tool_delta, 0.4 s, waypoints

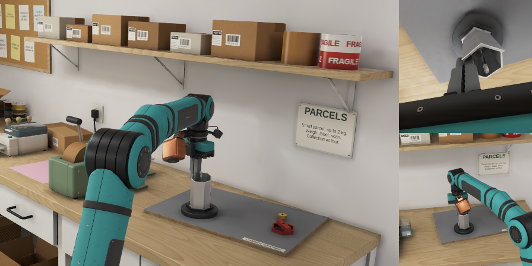R 10 484 1549, 0 100 0, 77 0 -64, 2. Camera 1471, 1 22 98, 100 -5 0

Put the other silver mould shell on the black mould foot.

R497502511500500500498
